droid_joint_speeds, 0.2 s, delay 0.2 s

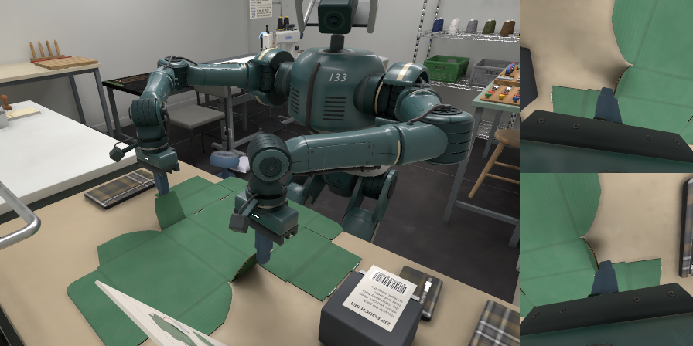R joints 98 32 -101 79 -79 83 -132, 542 -162 65, 0 6 -100, -4 -100 -6, 0. L joints 96 31 -97 75 -82 85 -140, 556 170 66, 0 -5 -100, -5 -100 5, 0. Torso joints 265. Base. Camera 930 487 501, -67 -58 -47, -65 76 -1

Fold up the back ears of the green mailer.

[-0.11, -0.28, 0.02, -0.12, -0.02, -0.14, 0.15, 1.00, -0.04, -0.26, -0.09, -0.07, 0.06, -0.19, 0.16, 1.00, 0.009, 0.000, 0.000, 0.00]
